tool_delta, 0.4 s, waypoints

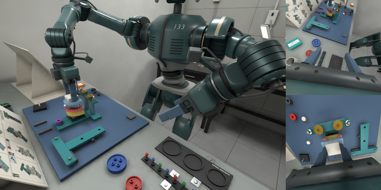R -270 268 500, 0 100 0, 72 0 -69, 39. L 84 207 324, -57 71 42, 60 0 80, 76. Base. Camera 1249, 1 46 89, 100 -3 0

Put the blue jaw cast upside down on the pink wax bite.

R501500508500498500461 L500500500 B500500500
